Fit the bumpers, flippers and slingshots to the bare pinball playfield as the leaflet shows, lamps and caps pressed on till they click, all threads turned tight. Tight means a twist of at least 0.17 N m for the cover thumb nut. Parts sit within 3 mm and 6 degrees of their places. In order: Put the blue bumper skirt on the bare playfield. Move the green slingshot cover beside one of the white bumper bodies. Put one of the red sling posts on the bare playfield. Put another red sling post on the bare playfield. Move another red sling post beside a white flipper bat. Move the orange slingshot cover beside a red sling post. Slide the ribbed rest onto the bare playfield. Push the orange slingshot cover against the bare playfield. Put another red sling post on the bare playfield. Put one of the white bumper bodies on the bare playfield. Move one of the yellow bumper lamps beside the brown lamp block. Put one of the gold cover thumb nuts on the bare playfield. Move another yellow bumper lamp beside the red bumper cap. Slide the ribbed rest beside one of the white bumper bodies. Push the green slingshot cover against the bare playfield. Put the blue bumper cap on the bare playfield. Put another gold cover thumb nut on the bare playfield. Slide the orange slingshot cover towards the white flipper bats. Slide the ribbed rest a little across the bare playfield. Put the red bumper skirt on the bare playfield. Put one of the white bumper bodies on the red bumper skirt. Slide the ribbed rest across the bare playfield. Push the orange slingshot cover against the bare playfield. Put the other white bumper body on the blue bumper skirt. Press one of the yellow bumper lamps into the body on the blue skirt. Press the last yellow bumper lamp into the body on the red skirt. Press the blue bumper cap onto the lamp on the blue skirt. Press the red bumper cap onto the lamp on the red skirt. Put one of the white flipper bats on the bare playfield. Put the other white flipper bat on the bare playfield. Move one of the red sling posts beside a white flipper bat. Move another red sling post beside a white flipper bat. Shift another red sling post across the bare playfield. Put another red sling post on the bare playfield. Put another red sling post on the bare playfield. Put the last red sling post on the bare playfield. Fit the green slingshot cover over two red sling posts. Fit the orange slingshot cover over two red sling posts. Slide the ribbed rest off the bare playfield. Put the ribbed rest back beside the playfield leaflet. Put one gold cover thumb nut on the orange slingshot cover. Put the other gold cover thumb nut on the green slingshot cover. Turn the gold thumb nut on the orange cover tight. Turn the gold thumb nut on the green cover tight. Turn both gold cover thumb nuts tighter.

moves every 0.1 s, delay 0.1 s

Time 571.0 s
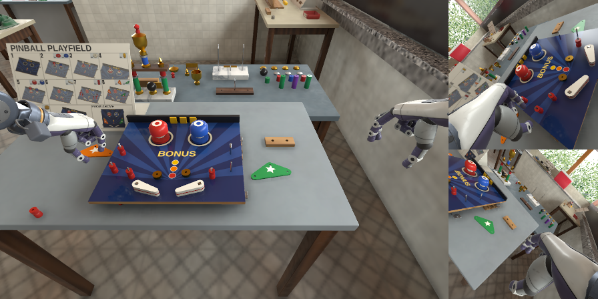C544 R589580333500600500470500595067t515505625i524588626m506588625r490540566l479539560e635532237 L413597348500600502448501414016t515475624i515432626m506457574r490459566l479460559e363560252 E487544

L450500468e488493457
L451500469
L451503469499500500500
L453509470
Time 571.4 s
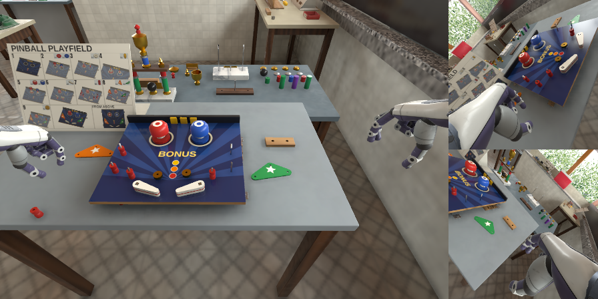C544 R589581333500600500470500595067t515505625i524588626m506588625r490540566l479539560e635532237 L393598336500600501449501414016t515475624i515432626m506457574r490459567l478461560e359558235 E487544

L462525476
L475538484
L489538492
L496527498
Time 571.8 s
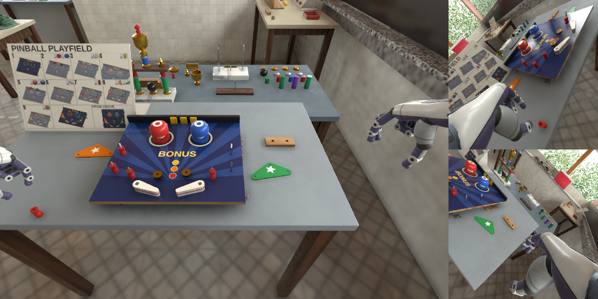C544 R589580334500600500470500595067t515505625i524588626m506588625r490540566l479539560e635532237 L380608327500600500449500414016t515475624i515432626m506457574r490459567l478461560e358559227 E487544

L500514500500500500500
hold
hold
hold
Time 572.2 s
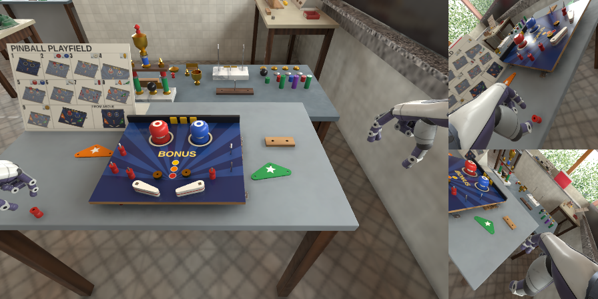C544 R589580333500600500470500595067t515505625i524588626m506588625r490540566l479539560e635532237 L379613327500600500449500414016t515475624i515432626m506457574r490459567l478461560e358559227 E487544

L500506500
L499514500
L499524500
L499528500
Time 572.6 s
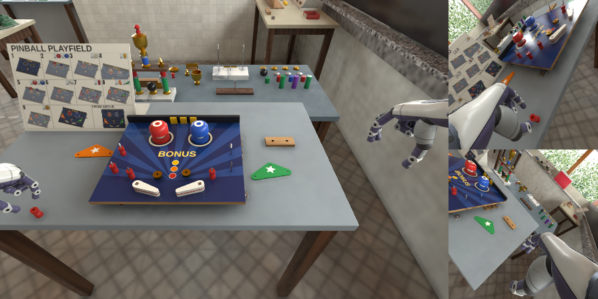C544 R589580333500600500470500595067t515505625i524588626m506588625r490540566l479539560e635532237 L379618327500600500449500414016t515475624i515432626m506457574r490459567l478461560e358560227 E487544

L500526500
L500518500
L500509500
hold
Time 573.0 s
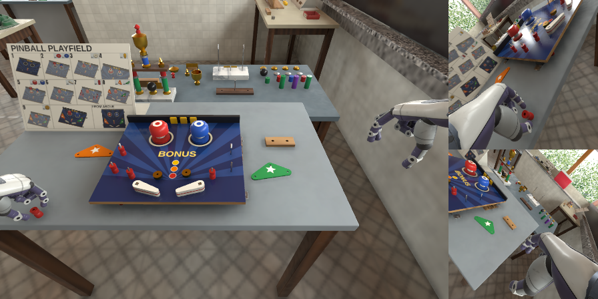C544 R589580333500600500470500595067t515505625i524588626m506588625r490540566l479539560e635532237 L379626327500600500449500414016t515475624i515432626m506457574r490459567l478461560e358562228 E487544

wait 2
Lt500496500i500506500
hold
Lt500496500i500506500
Lt500496500i500506500
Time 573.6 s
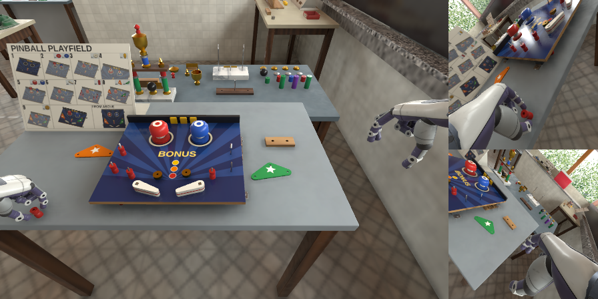C544 R589580333500600500470500595067t515505625i524588626m506588625r490540566l479539560e635532237 L379626327500600500449500414010t515471624i516437626m506457574r490459567l478461560e358562228 E487544

Li500506500
Lt500497500i501506500
Lt500498500i501504499
Lt501492498i502508497m500500499r500500498l501499498
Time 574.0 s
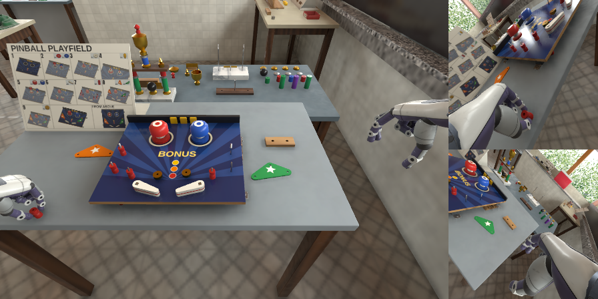C544 R589580333500600500470500595067t515505625i524588626m506588625r490540566l479539560e635532237 L379626327500600500449500414006t515470625i516442626m506457574r490459567l478461560e358562228 E487544

Lt501487496i502513495m500500497r500500497
Lt502485495i502513495l501499497
Lt501485495i502514495m500500497r500500497
Li502515495m500500497r500500497l501500498
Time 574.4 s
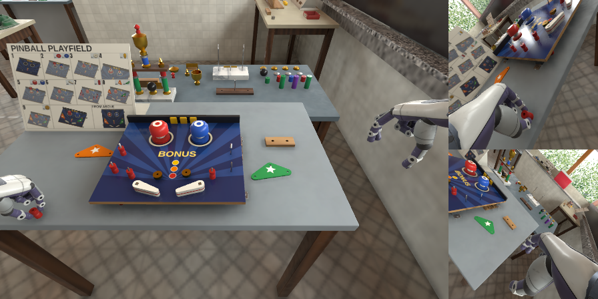C544 R589580333500600500470500595067t515505625i524588626m506588625r490540566l479539560e635532237 L379626327500600500449500414004t515468624i516442626m506457571r490459563l479460557e358562228 E487544

Lt501486496m500500497r500500497l500500498
Lm500500497r500500497l500500498
hold
Lm500500497r500499497l500499498
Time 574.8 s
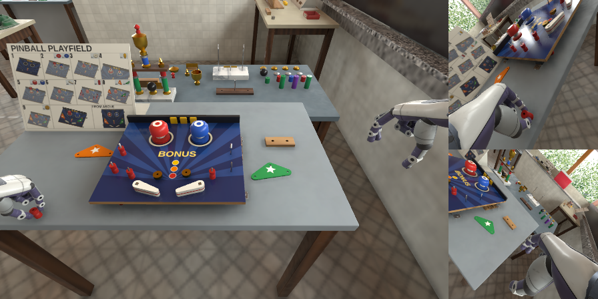C544 R589580333500600500470500595067t515505625i524588626m506588625r490540566l479539560e635532237 L379626327500600500449500414004t515468624i516443626m506457567r490460560l479460554e358562228 E487544

L500499500
L500497500m500500497r500499497l500499498
L500492500
L500485500
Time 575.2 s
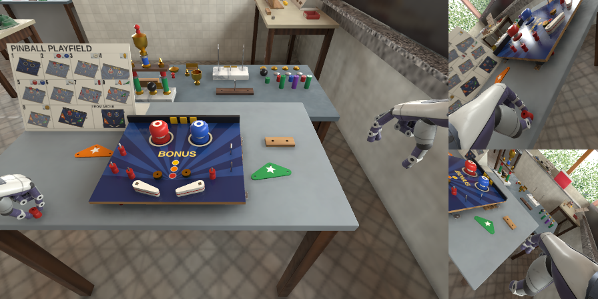C544 R589580333500600500470500595067t515505625i524588626m506588625r490540566l479539560e635532237 L379625327500600500449500414004t515468624i516443626m507456564r490459557l478459552e358562228 E487544

L503473501m500499499r500499499l500499499
L507458502
L516450503e499489502
L528451506e499488508
